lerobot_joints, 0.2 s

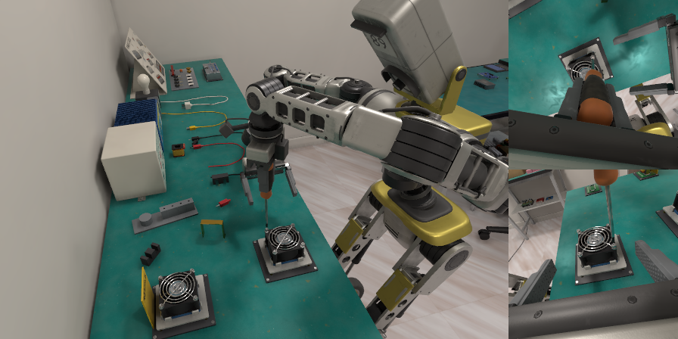R joints 87 68 -103 121 -33 29 -75, 382 -81 125, 11 92 -38, 99 -12 0, 110. L joints 123 7 -104 81 -56 88 25, 424 -20 230, 0 0 -100, -68 -73 0, 29. Torso joints 366. Base. Camera 649 517 694, -28 -76 -59, -93 37 -3
{"right_j1.pos": 87.2, "right_j2.pos": 67.7, "right_j3.pos": -102.6, "right_j4.pos": 121.4, "right_j5.pos": -32.8, "right_j6.pos": 28.6, "right_j7.pos": -74.6, "right_grip.pos": 100, "left_j1.pos": 123.1, "left_j2.pos": 7.5, "left_j3.pos": -103.7, "left_j4.pos": 80.6, "left_j5.pos": -56.3, "left_j6.pos": 87.8, "left_j7.pos": 25.3, "left_grip.pos": 26, "t1.pos": 366.3, "forward.pos": 0.0, "left.pos": 0.0, "turn_left.pos": 0.0}

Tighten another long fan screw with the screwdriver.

{"right_j1.pos": 87.2, "right_j2.pos": 67.7, "right_j3.pos": -102.6, "right_j4.pos": 121.4, "right_j5.pos": -32.8, "right_j6.pos": 28.6, "right_j7.pos": -74.6, "right_grip.pos": 100, "left_j1.pos": 125.7, "left_j2.pos": 6.6, "left_j3.pos": -107.2, "left_j4.pos": 80.6, "left_j5.pos": -53.2, "left_j6.pos": 85.6, "left_j7.pos": 49.9, "left_grip.pos": 0, "t1.pos": 366.5, "forward.pos": 0.0, "left.pos": 0.0, "turn_left.pos": 0.0}
